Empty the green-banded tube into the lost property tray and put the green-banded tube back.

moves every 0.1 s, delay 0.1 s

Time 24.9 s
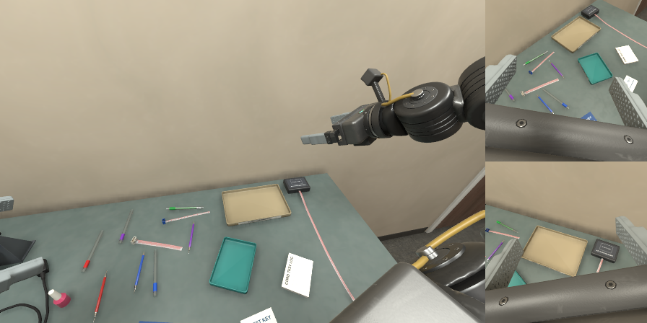C538 R546568365451553569577489563110e617493283 L425564290551548571573520434110e351521191

hold
R499503500500499500500e506507503
R497509501499498501500e514518509
R492521502498495502500e519530520
R487533504496492502500e519538531
R484544505495489503500e518546539
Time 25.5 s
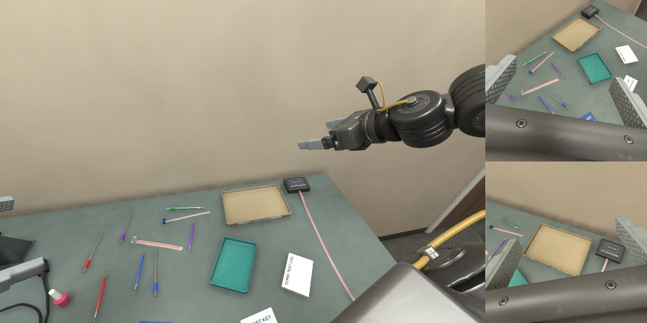C538 R543574366447553566574491567110e622499288 L425564290551548571573520434110e351521191

R482550505495487504500e517554540
R479552504495487504500
R473549504496487502489
R468543505497487501500
R467536505498488500500
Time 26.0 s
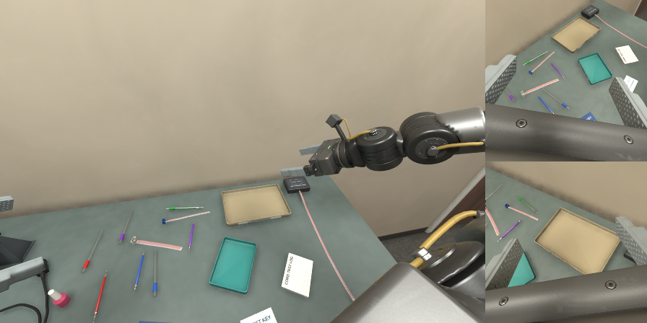C538 R532598368431555548557500582106e628526308 L424564290551548571573520435110e351521191

R469531505498489499489
R475525504499491499500e497608512
R480520504499494499500e488600508
R479516503499494499500e478571512
R476517502499493498489e475551515
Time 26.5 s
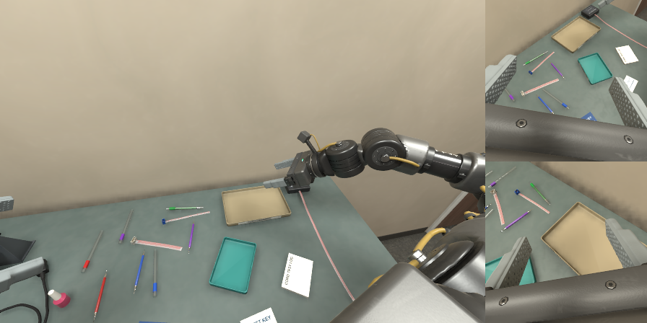C538 R518612371425556535543502590088e627572318 L424564290551548571573520434110e351521191

R468522504499491498500e466546520
R459528505499489497488e455544526
R453530506499488496500
R451528506499488495488
R451526506499489494500
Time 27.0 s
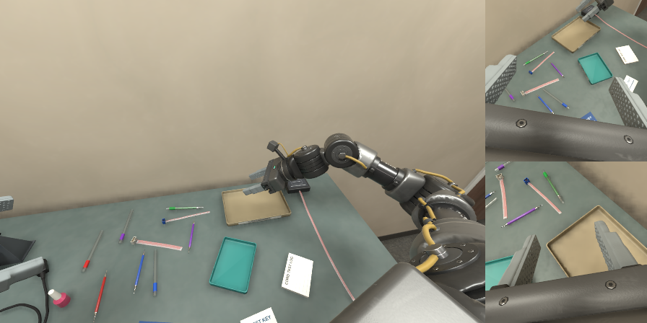C538 R499625373423561520526502596058e608595329 L424564290551548571573520435110e351521191

R450524506500490493488
R450523506500490493500
R450522506500490493490
R449521506500491492500
R449520505500492492500
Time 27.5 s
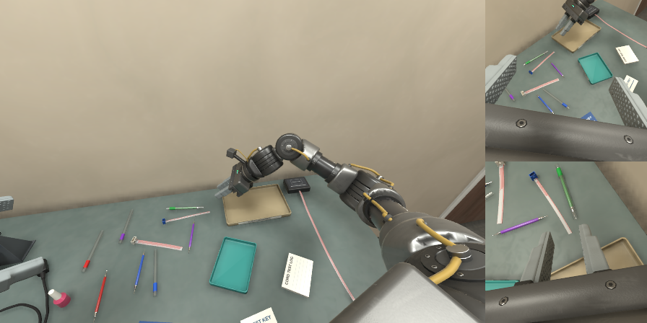C538 R474637377428569505508501600031e578603342 L425564290551548571573520435110e351521191

R449519505501493492500
R450519505501494491500
R453517505501495491500
R459516504501496492500
R470512503501498494500
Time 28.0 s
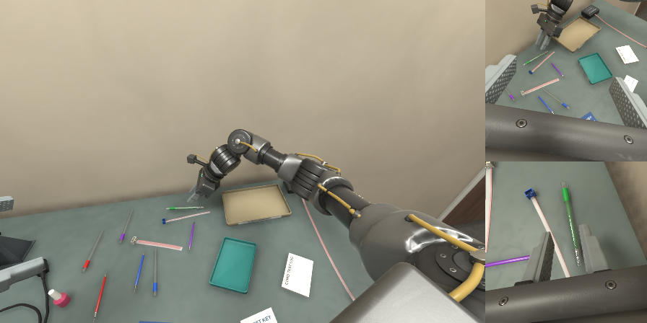C538 R449647379439579497496501600031e545598349 L425564290551548571573520435110e351521191

R480508502501500496500
R491504501
hold
hold
hold
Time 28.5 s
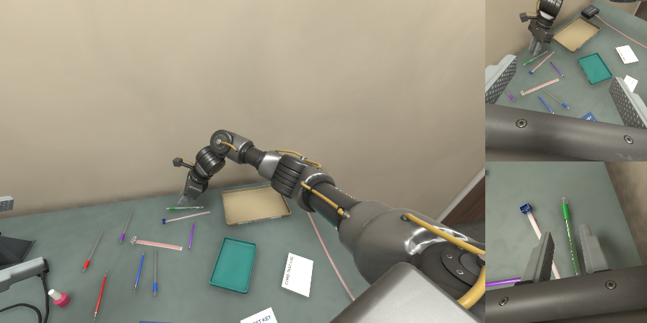C538 R441650380443582497495500600031e531594349 L425564290551548571573520434110e351521191

hold
R499506501
R499513501
R500520500
R500523501
R501520501
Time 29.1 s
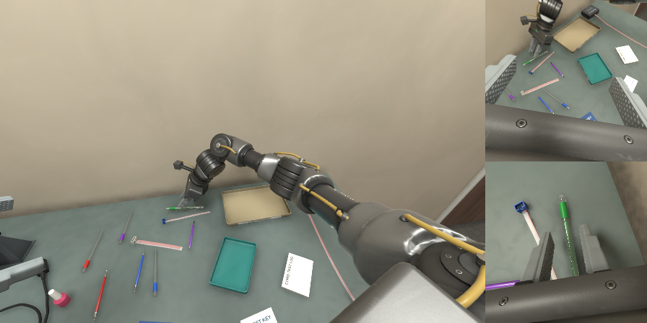C538 R441655380443582497495500600031e530595348 L425564290551548571573520434110e351521191

R500514500
R500507499
hold
hold
R500500500500500500477
hold
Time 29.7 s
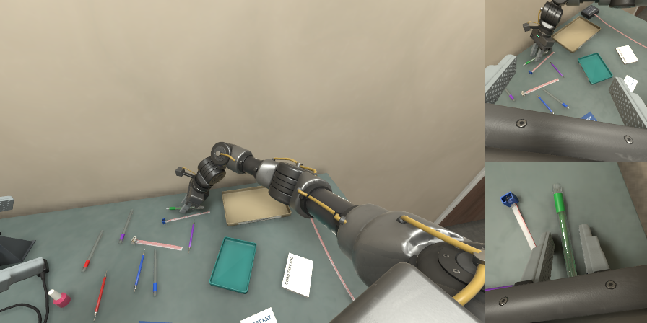C538 R441661380443582497495500600031e529598346 L425564290551548571573520434110e351521191

hold
hold
hold
hold
R501500500500500500497
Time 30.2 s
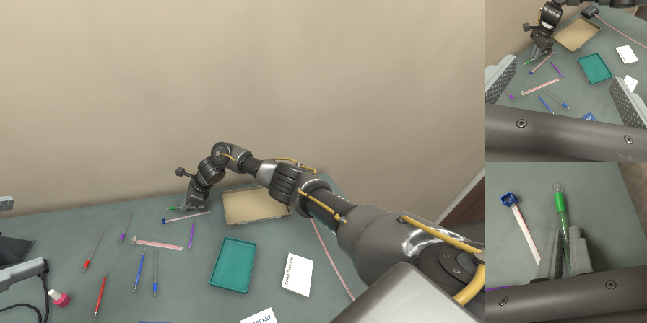C538 R441661380443582497495500600010e529598346 L425564290551548571573520434110e351521191

hold
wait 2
R500493500
R502485500
R511473501501501500500
R522466501502502500500e529498507
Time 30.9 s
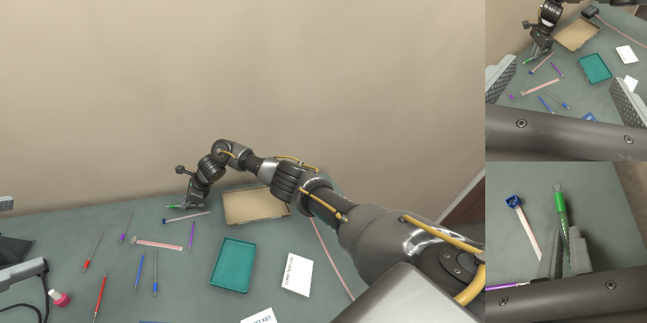C538 R442657380443582497495500600010e530597347 L425564290551548571573520434110e351521191

R536466502504504500500
R548474503506505500500
R556484503506506500500
R558492503506506500500
R558500503506506500500
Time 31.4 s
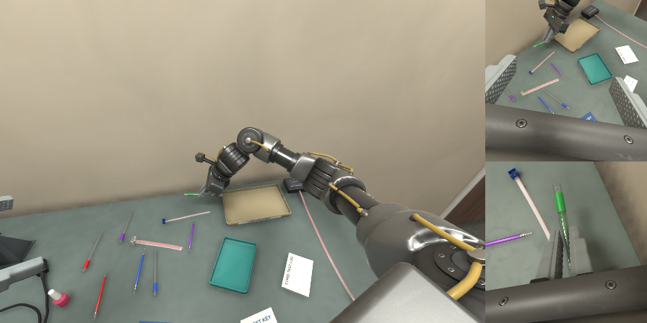C538 R463644381443582509503491600010e553597349 L424564290551548571573520434110e351521191

R558505503506507500500
R554510502505506499500
R548513502505505499500
R534513502503503500500
R521510501
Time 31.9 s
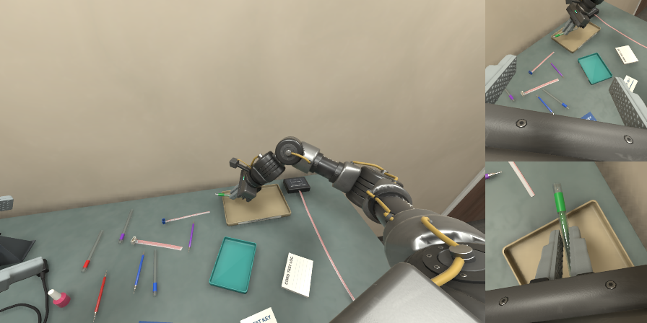C538 R490648383446581523513481597010e581600343 L424564290551548571573520434110e351521191

R510505500
hold
hold
hold
R500500500501500502500
R500499500501500505500
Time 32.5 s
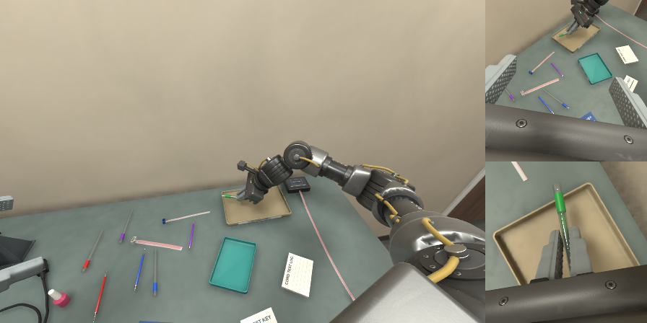C538 R494650383445580524514481597010e587600340 L425564290551548571573520434110e351521191

R500498500501500510500e515509487
R501497500502500514500
R503497499502500517500
R503495499503501519500
R504494500503501520500
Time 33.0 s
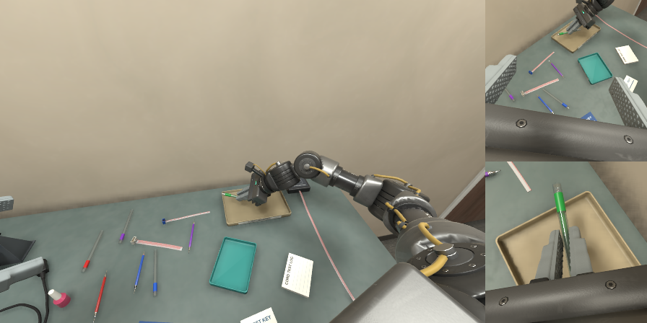C538 R494649382432569525517481597010e595604333 L425564290551548571573520434110e351521191

R504495499503500520500
R505495500503500519500
R504495499503500517500
R503496500502500513500
R500497500501500508500
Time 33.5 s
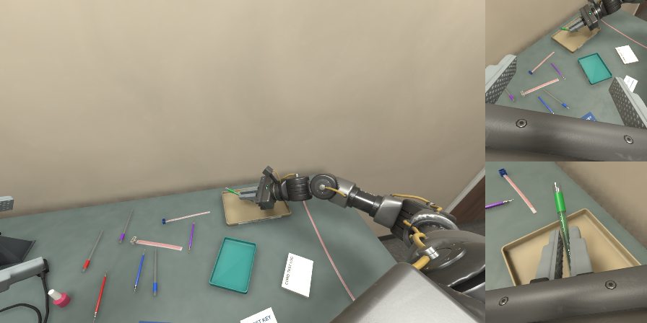C538 R496646382414542529524483596010e604609322 L424564290551548571573520434110e351521191

R496496501
R493495500
R490493501
R487492501500500499500
R482493502500500497500
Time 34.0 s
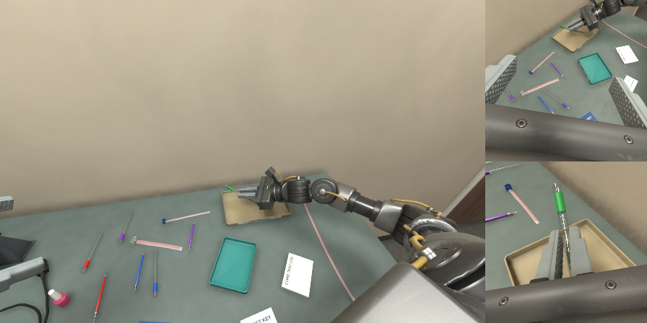C538 R494644383411535529525484596010e603611321 L425564290551548571573520434110e351521191

R478496503499500494500
R475499504499500492500
R475503503499500490500
R475506503498500488500
R476508504498500488500
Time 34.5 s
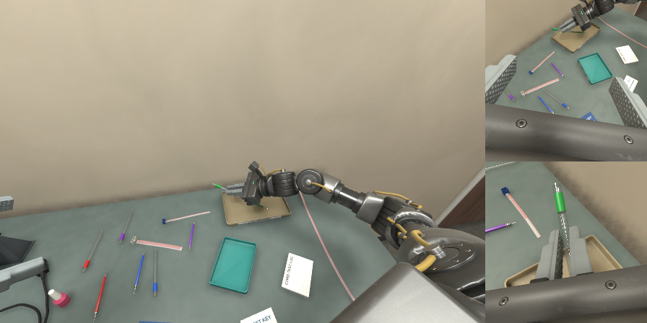C538 R483643384415545529523483596010e593612328 L425564290551548571573520434110e351521191

R476511504498500488500
R477514503498500487500
R476512503498500487500
R476508503499500488500
R479504502499500490500
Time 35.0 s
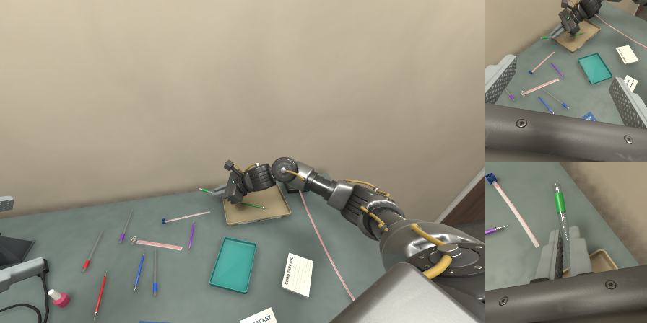C538 R471648386427563527519482596010e576610338 L425564290551548571573520435110e351521191

R485501502499501493500
R492499501499500496500
hold
hold
hold
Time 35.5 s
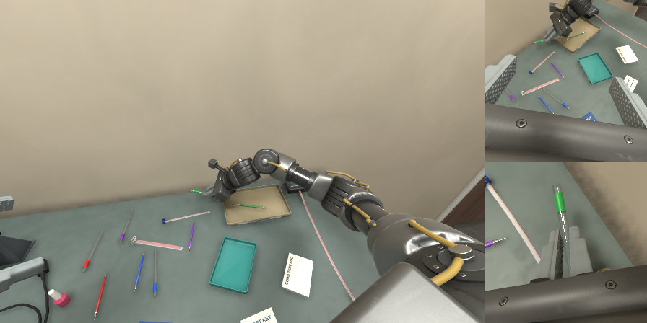C538 R464649387434570526517481597010e566607343 L425564290551548571573520434110e351521191

hold
R497497499
R493493498499499499500
R485488496497497497500
R477486493494494495500
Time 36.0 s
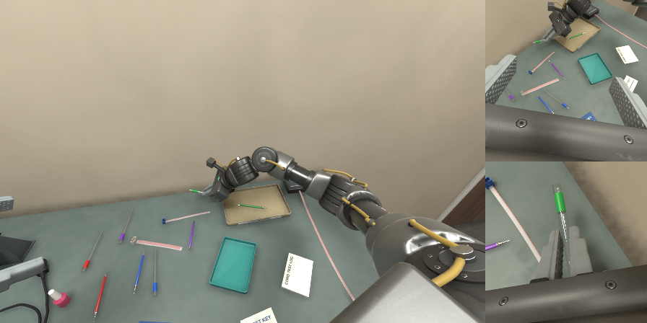C538 R462647386434571524516482597010e564607343 L424564290551548571573520434110e351521191

R467491490492491494500
R463499489490490493500
R464513489490490492500
R469523490491490493500
R480528493495494496500
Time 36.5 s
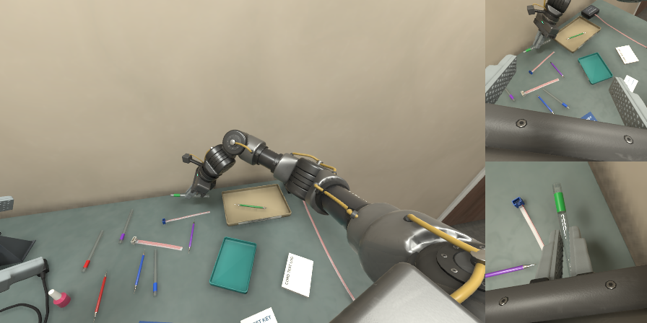C538 R446648382441581503499496600010e542597349 L425564290551548571573520435110e351521191

R489527496498497498500
R496523499
R498517500
R500513500
R500509500
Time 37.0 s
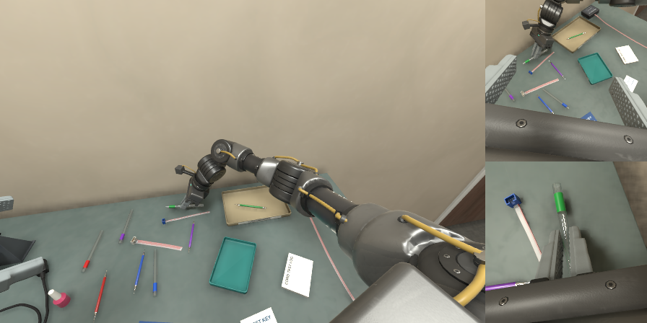C538 R441659380443582497495500600010e530597347 L424564290551548571573520434110e351521191

R500505500
hold
hold
R500500500500500500516
hold
hold
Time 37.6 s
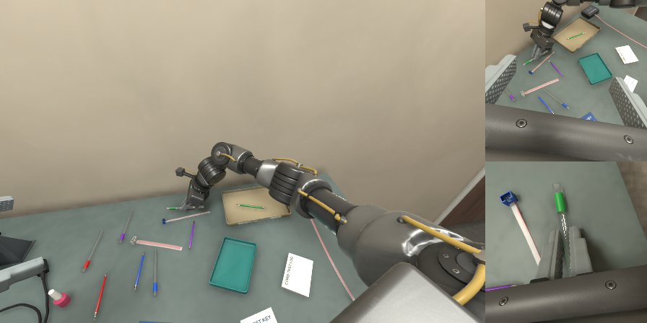C538 R441661380443582497495499600010e530598346 L425564290551548571573520434110e351521191

R500500499
R500499499
R500495500
R501488500
R505476501e507495504
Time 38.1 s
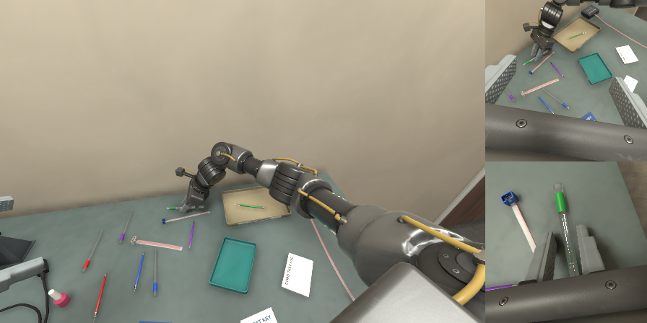C538 R441661380443582497495500600026e530598347 L425564290551548571573520434110e351521191

R509465501500500500540
R515457501500500500540
R519454501500500500540
R522457501500500500540e525476513
R522464501500500500540e525472514
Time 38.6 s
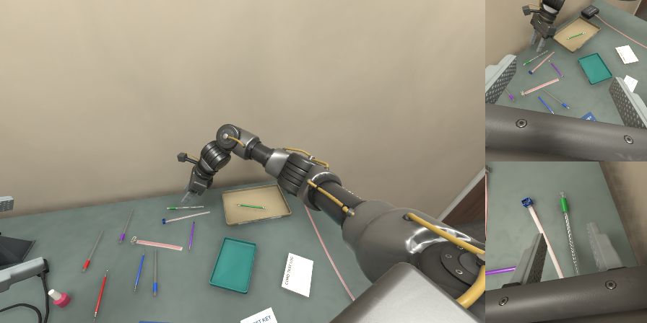C538 R447643381443582498495499600056e537593350 L425564290551548571573520434110e351521191

R517475500499500500540e520477510
R511484500499500500500e512485506
R505492500
hold
hold
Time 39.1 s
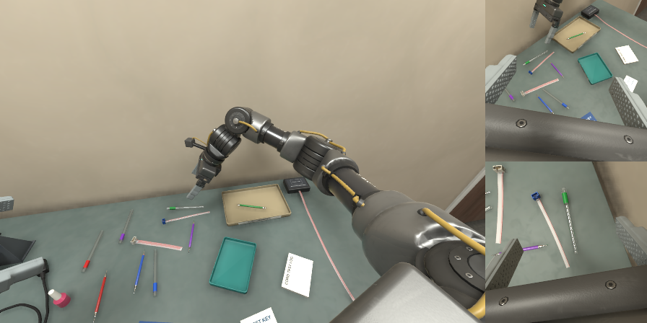C538 R454631381443582498495499600110e546583354 L424564290551548571573520434110e351521191

hold
hold
hold
hold
hold
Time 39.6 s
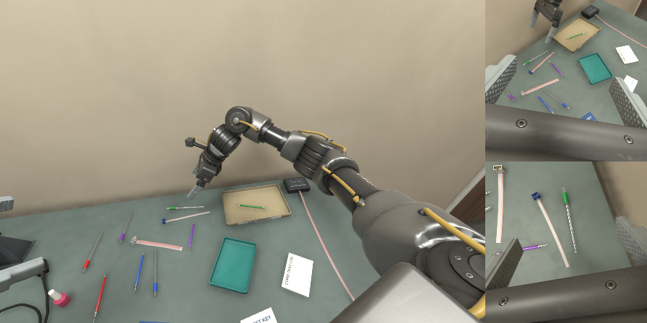C538 R454631381443582498495500600110e546583354 L424564290551548571573520434110e351521191

hold
hold
hold
hold
hold
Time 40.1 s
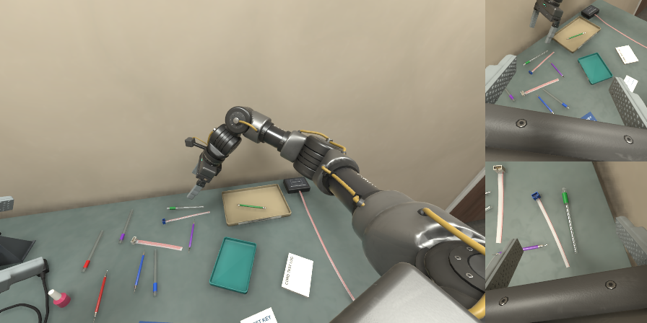C538 R454631381443582498495500600110e546583354 L425564290551548571573520434110e351521191

done
